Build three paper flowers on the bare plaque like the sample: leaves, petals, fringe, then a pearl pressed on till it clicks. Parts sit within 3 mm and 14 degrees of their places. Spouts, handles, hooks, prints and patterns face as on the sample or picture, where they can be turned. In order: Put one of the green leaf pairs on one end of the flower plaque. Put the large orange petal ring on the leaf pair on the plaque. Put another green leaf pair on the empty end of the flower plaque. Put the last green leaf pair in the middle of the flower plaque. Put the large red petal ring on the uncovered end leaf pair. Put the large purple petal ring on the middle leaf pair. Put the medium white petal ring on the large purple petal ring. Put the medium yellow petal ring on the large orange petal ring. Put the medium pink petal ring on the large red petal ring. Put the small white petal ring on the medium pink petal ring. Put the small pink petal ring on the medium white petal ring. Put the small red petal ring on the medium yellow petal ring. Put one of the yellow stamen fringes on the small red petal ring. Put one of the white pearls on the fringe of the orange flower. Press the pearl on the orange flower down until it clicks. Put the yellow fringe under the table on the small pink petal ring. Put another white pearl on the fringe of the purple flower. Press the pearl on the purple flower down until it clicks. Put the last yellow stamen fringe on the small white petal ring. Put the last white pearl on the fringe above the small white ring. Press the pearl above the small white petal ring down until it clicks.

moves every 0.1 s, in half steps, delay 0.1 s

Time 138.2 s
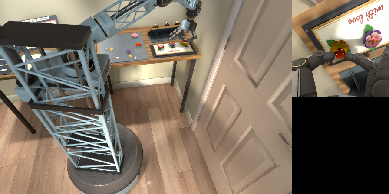C549 R577708580494600502404494527022t500474658i530619662m500520660r470622659e519586496

R500516500
R498514500
R498508500
hold
R500502500
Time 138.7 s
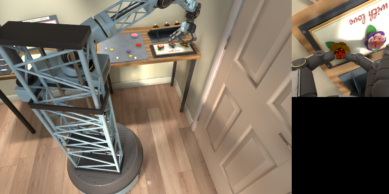C549 R577711580494600502404494527022t500474658i530619662m500520660r470622659e519588497

hold
hold
hold
hold
Ri500501499
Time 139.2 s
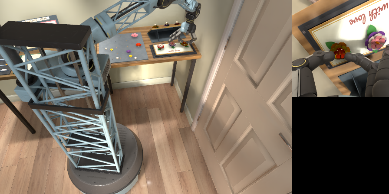C549 R577711580494600502404494527022t500474658i530619662m500520660r470622659e519588497

Rt500499500i500501500m500501500
R500500500
Rt500498500i500501499m500502500
Rt500498500i500500501m500502500
Rt500496500i500498502m500504500
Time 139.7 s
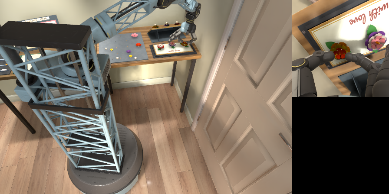C549 R577712580494600502404494527025t500473658i530619662m500522660r470622659e519589497

Rt500494500i500502498m500508500r500501499
Rt500496500i500505496r500502498
Rt500497500
hold
Ri500505496r500504497
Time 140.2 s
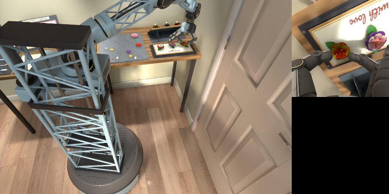C549 R577711580494600502404494527038t500468658i530621661m500530660r470622660e519589497

R500498500
R502492498r500502498
R502484498r500501499
R500474500
R490468497
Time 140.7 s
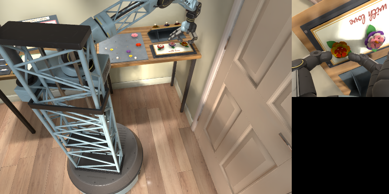C549 R577710580494600502404494527039t500468658i530625657m500530660r470624657e519588497

R459466487500496500500
R424468475500492500500
R397478466498488498500
R383492463498486498500
R378498462498484500500
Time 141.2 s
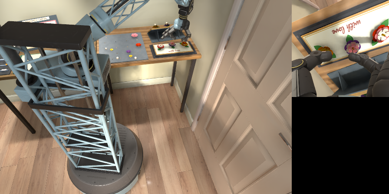C549 R560702574496600501402496521039t500468658i530625657m500530660r470625657e514570492

R378498460498484500500
R378500460498482500500
R378500462500482500500
R380500462500484500500
R380498460498484500500
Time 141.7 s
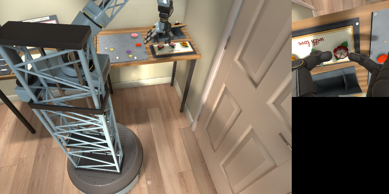C549 R527702564498600501400498505039t500468658i530625657m500530660r470625657e502550489

R378500462498484500500
R378500462498484500500
R380500460498484500500
R380500462500482500500
R381508462500484500500
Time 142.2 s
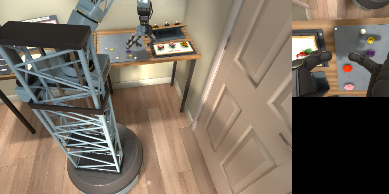C549 R494702553500600500401500489039t500468658i530625657m500530660r470625657e487536491

R393518466498486500500
R418534475498488500500
R447544484
R473540491500498502500
R490528497
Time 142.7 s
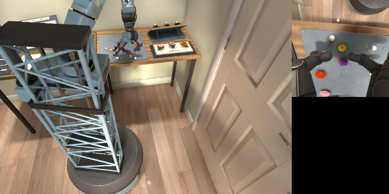C549 R472709546501600500402501479039t500468658i530625657m500530660r470625657e472533500

hold
R502504500
hold
R500500500
R498502500t500503500m500498500
R498510500500498500500t500501500m500499500
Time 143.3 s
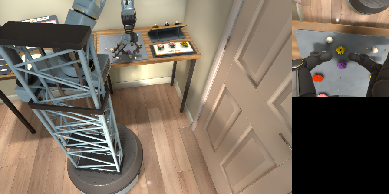C549 R471713545500600500402500479039t500468658i530625657m500530660r470625657e473536503

R496520498500496500500t500501500i500497502m500498500r500498502
R496524500t500501500i500499500r500501500
R498522500t500499500i500501499
R500514500t500501500i500500501m500499500r500499501
R500508500i500501499m500498500r500499500
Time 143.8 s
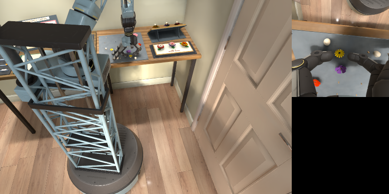C549 R470718545500600500403500478035t500469658i530623658m500528660r470625657e472539507

R500504500m500499500
Ri500498501m500499500r500499500
Rt500502500i500501499m500499500r500504497
Rt500501500i500501500
Rt500501500i500502499m500499500
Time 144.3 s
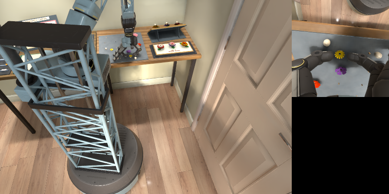C549 R470719545500600500403500478033t500470658i530623658m500526660r470620662e472540508

Rt500504500m500496500
Rt500505500m500495500
hold
Rt500504499m500495500
hold
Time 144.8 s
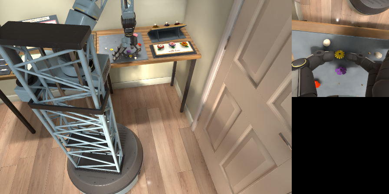C549 R470719545500600500403500478024t500474658i530625657m500522660r470623659e472540508

Rt500503500
Rt500503500
Rt500499500
Ri500498501r500500499
R500500500i500498502r500499501
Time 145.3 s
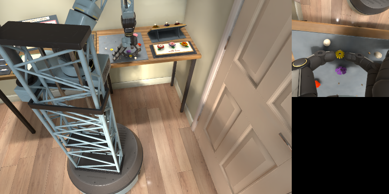C549 R470719545500600500403500478019t500476658i530624657m500519660r470623659e472540508

R500498500t500501500i500498502m500498500
Rt500501500r500501499
hold
Rt500502500i500503497m500501500r500504496
Rm500499500r500503497
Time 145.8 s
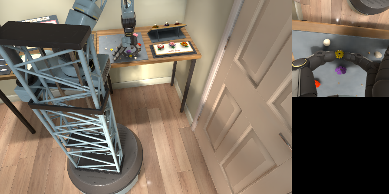C549 R470718545500600500403500478018t500476658i530621660m500518660r470621660e472540508

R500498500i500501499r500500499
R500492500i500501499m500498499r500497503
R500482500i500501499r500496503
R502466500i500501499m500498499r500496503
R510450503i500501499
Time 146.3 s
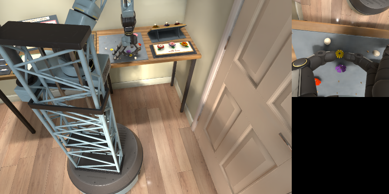C549 R470716545500600500403500478016t500477658i530620661m500517660r470620661e472538506

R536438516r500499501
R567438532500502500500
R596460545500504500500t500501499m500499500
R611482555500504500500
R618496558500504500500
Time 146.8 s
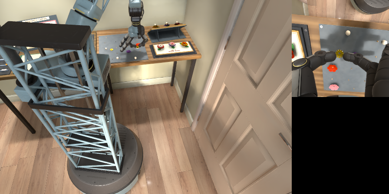C549 R486702553500600500402500479015t500478658i530618663m500516660r470618662e480533493

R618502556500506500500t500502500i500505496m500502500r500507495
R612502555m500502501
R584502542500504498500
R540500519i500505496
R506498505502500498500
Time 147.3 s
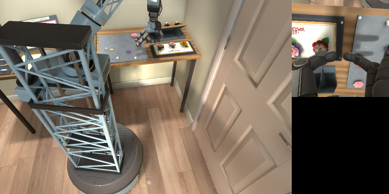C549 R514702566500600499401499483015t500479658i530621660m500518660r470624657e496546492

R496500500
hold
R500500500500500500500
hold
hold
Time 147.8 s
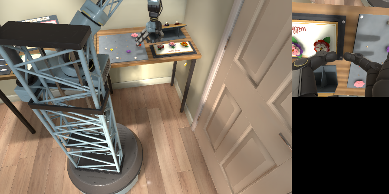C549 R514702566500600500401500483014t500480657i530625657m500518660r470624657e496546492

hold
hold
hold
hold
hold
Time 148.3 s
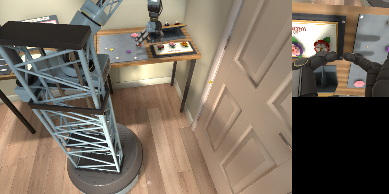C549 R514702566500600500401500483014t500480657i530625657m500518660r470624657e496546492

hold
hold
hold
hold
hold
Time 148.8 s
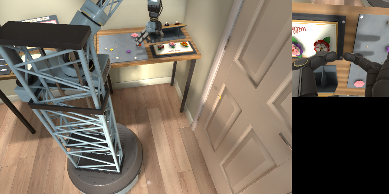C549 R514702566500600500402500483014t500480657i530625657m500518660r470624657e496546492

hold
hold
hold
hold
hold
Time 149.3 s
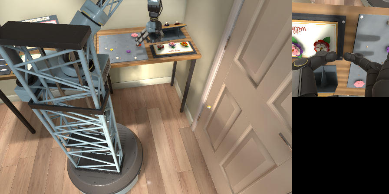C549 R514702566500600500401500483014t500480657i530625657m500518660r470624657e496546492

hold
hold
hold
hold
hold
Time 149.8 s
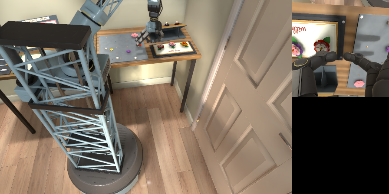C549 R514702566500600500401500483014t500480657i530625657m500518660r470624657e496546492

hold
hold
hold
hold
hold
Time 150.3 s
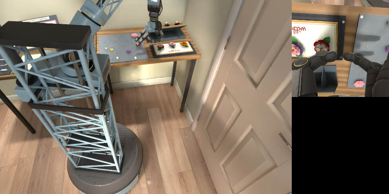C549 R514702566500600500401500483014t500480657i530625657m500518660r470624657e496546492

hold
hold
R484500500t500499501m500502500
R462500500500496500500t500495501m500505500
R428498500500490500500t500493500m500507500
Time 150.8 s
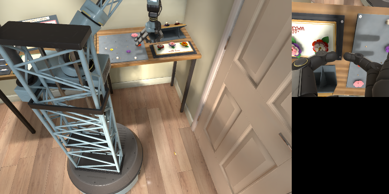C549 R511702566500600500402500482016t500479658i530625657m500518660r470624657e496545492

R400498499500484500500m500506500
R379498500500480500500
R369500499500478500500
R365500499500478500500
R363500499500478500500
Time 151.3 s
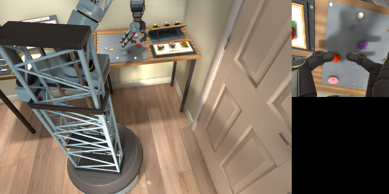C549 R481702566500600500406500466029t500473657i530625657m500525660r470624657e484539498

R363500499498478502500
R365500499498476502500
R367506499500478500500
R373514500500480500500
R398532498500482502500
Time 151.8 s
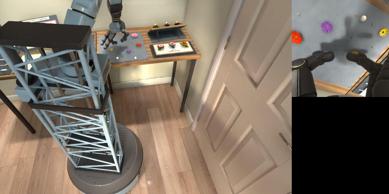C549 R445703566501600500415501447029t500473658i530625657m500525660r470624657e465535507

R434548499500488502500
R466546500500494502500
R486532500
hold
R502504498
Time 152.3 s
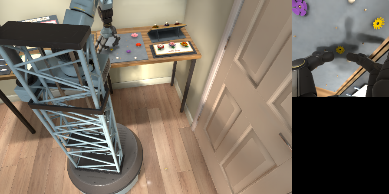C549 R432712566500600500420500441029t500473658i530625657m500525660r470624657e455541518

R500500500
hold
hold
hold
hold
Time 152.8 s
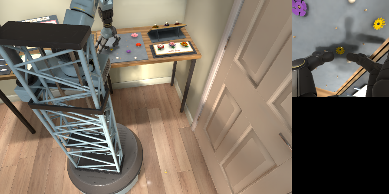C549 R432713566500600500420500441029t500473658i530625657m500525660r470624657e455541518

hold
hold
hold
hold
hold
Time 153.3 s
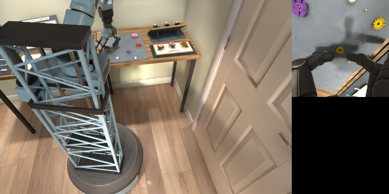C549 R432713566500600500420500441029t500473658i530625657m500525660r470624657e455541518

hold
hold
hold
hold
hold
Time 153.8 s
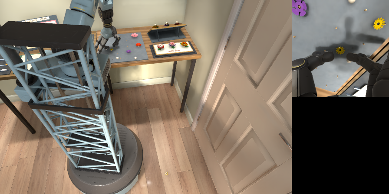C549 R432713566500600500420500441029t500473658i530625657m500525660r470624657e455541518

hold
hold
hold
hold
hold
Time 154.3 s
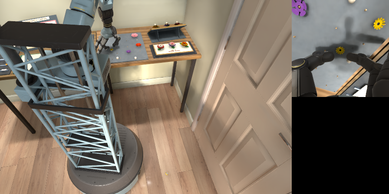C549 R432713566500600500420500441029t500473658i530625657m500525660r470624657e455541518

hold
hold
hold
hold
hold
